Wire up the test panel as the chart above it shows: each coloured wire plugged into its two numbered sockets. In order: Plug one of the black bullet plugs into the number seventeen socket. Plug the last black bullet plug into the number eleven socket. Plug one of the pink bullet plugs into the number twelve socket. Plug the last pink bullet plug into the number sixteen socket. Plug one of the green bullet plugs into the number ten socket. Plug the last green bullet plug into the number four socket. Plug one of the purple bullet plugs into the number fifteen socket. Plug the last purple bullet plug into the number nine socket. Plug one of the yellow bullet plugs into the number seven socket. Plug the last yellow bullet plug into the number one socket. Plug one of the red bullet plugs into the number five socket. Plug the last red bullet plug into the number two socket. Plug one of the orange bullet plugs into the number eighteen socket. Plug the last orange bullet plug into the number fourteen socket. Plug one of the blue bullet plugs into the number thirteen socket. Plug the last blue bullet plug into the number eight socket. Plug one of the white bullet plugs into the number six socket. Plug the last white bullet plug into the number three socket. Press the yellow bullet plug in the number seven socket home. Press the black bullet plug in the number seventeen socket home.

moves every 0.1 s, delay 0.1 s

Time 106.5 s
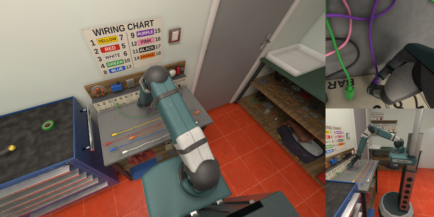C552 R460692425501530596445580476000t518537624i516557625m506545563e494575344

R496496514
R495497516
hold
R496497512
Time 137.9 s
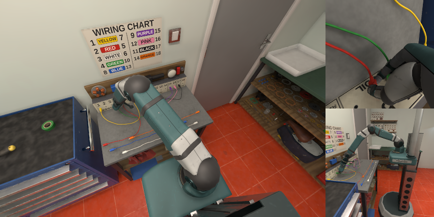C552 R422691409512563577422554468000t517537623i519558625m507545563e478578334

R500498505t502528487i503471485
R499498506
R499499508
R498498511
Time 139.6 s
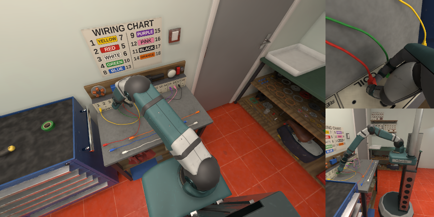C552 R421688409511563577423554467003t519536623i517562625m507545563e478574332

R498485465490520514500t498497501i499500500m500499505
R497491465487528519500t497496501i499501500m500498507
R498495467485531521500t497496501m500499508
R499497469483532521500
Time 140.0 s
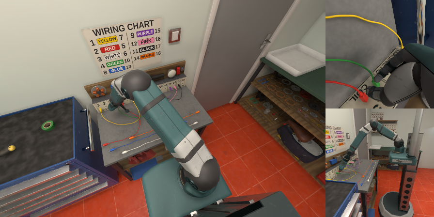C552 R421683397517573566408536483005t518533624i516562625m507544566e479567327

R499498470483532521500t498498500m499500505
R499499470482532521500m499500502
R500499470482531522500m500500502
R500500470482531522500m500500502
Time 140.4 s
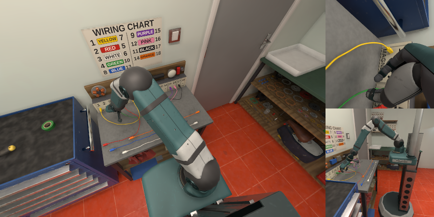C552 R420682383515591538403507522008t515530624i516563625m506543573e480561323

R500501470481530522500
R500503468480530522500
R501504466480529523500
R501507463479528523500
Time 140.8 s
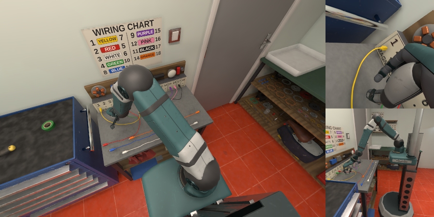C552 R419683369495599510423490562008t515530624i516563625m506543574e481558319

R501511460478527523500
R500517455479523522500
R500522452481518519500
R499522459486510513500
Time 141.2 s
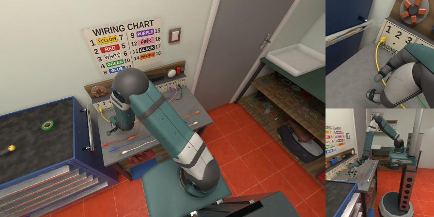C552 R418687352462592489455493589008t515530624i516563625m506543574e477559317

R499519469492504507500
R499512483
hold
R499500498
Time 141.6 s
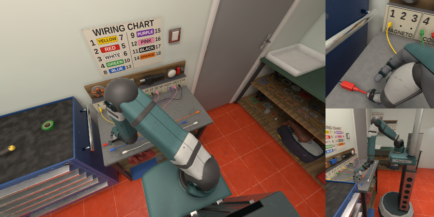C552 R418695339449584481464500593008t515530624i516563625m506543574e470565315

hold
hold
hold
R491502497499499501500
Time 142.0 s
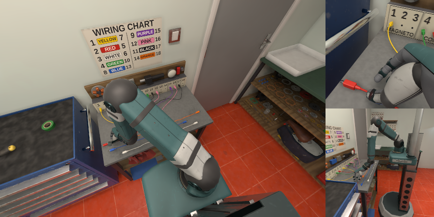C552 R418695338449584480464500593008t515530624i516563625m506543574e470565315

R483505493499499503500
R479509490498499504500
R480512490498499504500
R486513493
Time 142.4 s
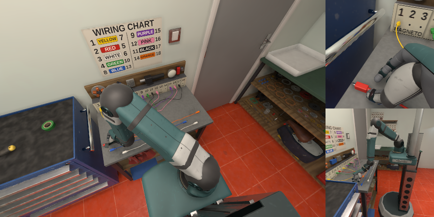C552 R411697335446582478463500593008t515530624i516563625m506543574e467569313

R493511497
R498506499500500501500
R500503499
hold
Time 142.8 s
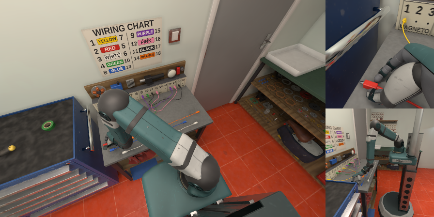C552 R407700334445580477462500593007t516531624i516563625m506543574e463573313

Rt499499501i499500500
Rt499503501i500496500
R500502500
R501501500t499505500i500495500
Rt499506500i501495500
R500501501t499506499i501495500
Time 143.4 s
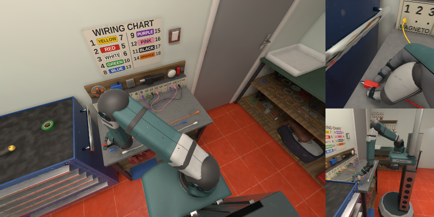C552 R407700334445580477462500593003t516533625i516560625m506543575e463573313

Rt499504499i501497499
Rt499510496i501490496m500500498
Rt500517493i502484493m500500497
R501500500t501519493i503483493
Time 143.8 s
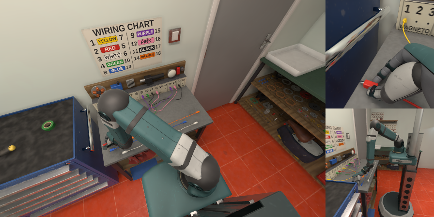C552 R407700334445580477462500593001t517535625i516558625m506543574e463573313

R501493500i503483493m500500497
R500485502499501500500t500513496i502488496m500500497
R500477508495506501500t500508498i501493498m500500497
R499474516490512503500m500500497
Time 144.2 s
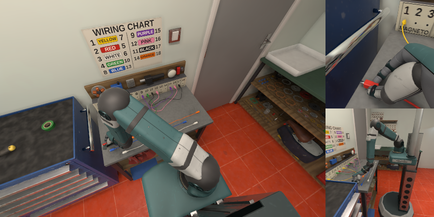C552 R408697334445580477463501593000t516536624i516557625m506543571e465571312

R498479526483520505500m500500497
R498486534477526506500t500509497i501491497m500500497
R498491538475530507500t500511496i501489496m500500497
R499494539476530508500t501513496i502487495m500500497
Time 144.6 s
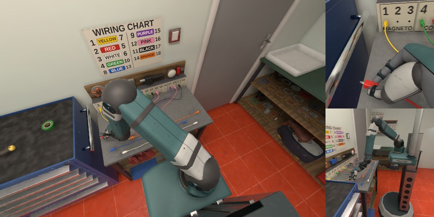C552 R406689344433571476487521597000t516536624i516558626m506544567e470564314

R499495540477531508500t502514495i503485494m500500497
R498496539477531508500t502516495i503484494m500501498
R498497540477532508500t502518493i502483493
R498497540478533508500i502483493m500501499
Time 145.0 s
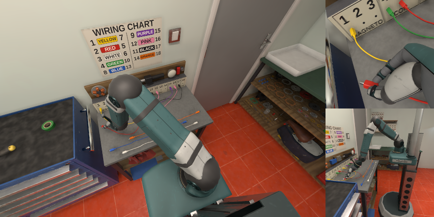C552 R404686360417555488523553581000t516536624i517557625m506544564e473564318

R497498541478533508500
R496499541479533508500
R495505542482530507500
R493510540486525505500
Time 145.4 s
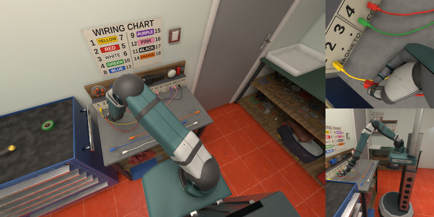C552 R402685377411544513545578543000t516536624i516557625m506545563e474568322

R493516533492515503500
R493517523497506501500
R496512512
R500504505t502515495i503485494
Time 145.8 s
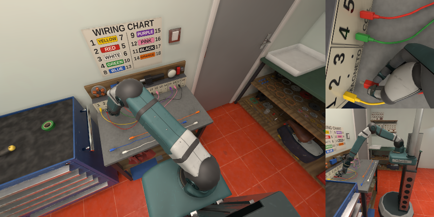C552 R399691391414543529549585520000t516536624i516557625m506545563e472578328

Rt501509497i501491497
Rt501507498i501492498
hold
hold
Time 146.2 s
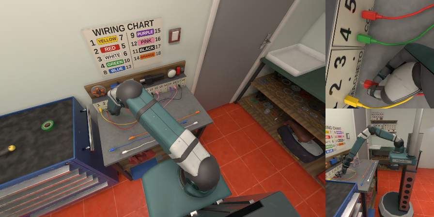C552 R399692392414543529549585520001t516536624i516558626m506545563e472579329

R497500505500501501500
R494500510
R494500511
R496500509
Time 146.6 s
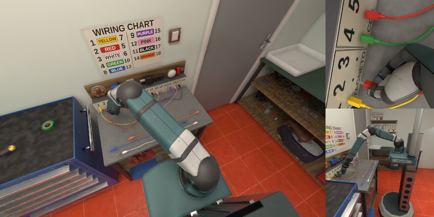C552 R398692395414542530549585520001t516536624i516558626m506545563e471581330

R498500507501500500500
R498499505
R499500504
R499500503500501501500
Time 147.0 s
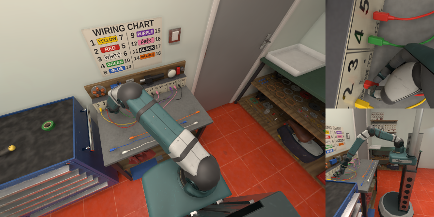C552 R397692397414542530549585521001t516536624i516558626m506545563e471583330

R498500502501505505500t502510497i502490496
R498500500501509510500t503512496i502488495
R498501500501511514500t503513496i502486495
R499502500500511514500t503515495i503485494
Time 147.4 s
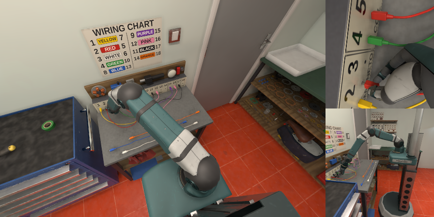C552 R396691398414534537542589517000t516536624i516558625m506545563e471583330

R500501500500507509500t503517494i503483493
R499500501500503504500t503518494
Ri503483493
hold
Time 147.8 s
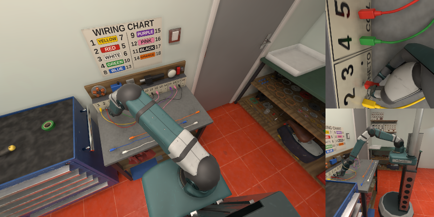C552 R396692398414525545534593514000t516536624i516557625m506545563e470584330

Rt504521492i504480491
R499499503t504529487i505472486
R498498505t505530486i506471485
R497497505i506470484
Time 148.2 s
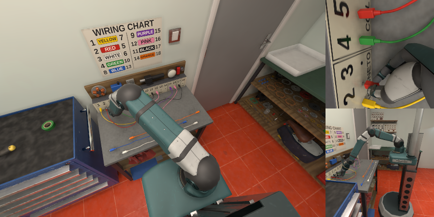C552 R396692398414525545534593514000t516537624i517557625m506545563e470584330

R497496505
R496496507
R494495510501500500500
R493496513
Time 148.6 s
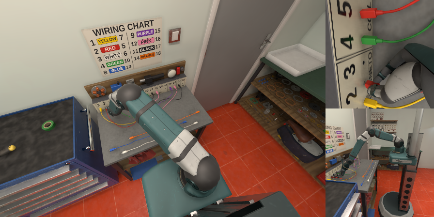C552 R396691399414525545535593514000t516537624i516557625m506545563e470584331

R492496515t503530486i506470485
R493497512
hold
R494496507501500501500
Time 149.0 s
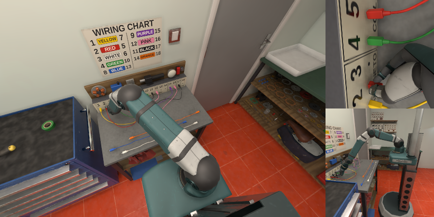C552 R395691401414526545535593514000t514539623i516559626m506545563e470585331

hold
R495497506t504522491i505475489
R497498504t501508497i501491497
R499499502t500499500i500501500
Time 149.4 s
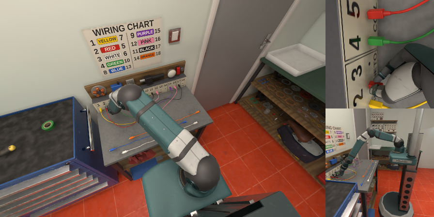C552 R395691401414526545535593514000t513539623i516559626m506545563e470585331

R500500500t500497500i500503500
R502499498t501495500i500504499
R510493493t502493500m500499505
R520486487501498499500t502494501m500499504
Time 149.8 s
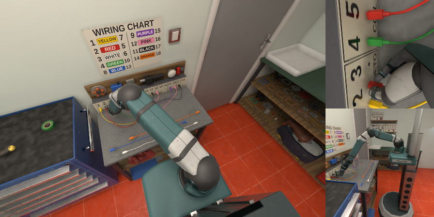C552 R396691400414525545535593514004t514535623i515563625m506545563e471585330

R529485479507490493500t501496501i499500500m500499508
R534488473514479487500i500499500
R534492472519472482500i500498500
R532494473521469480500m500501503
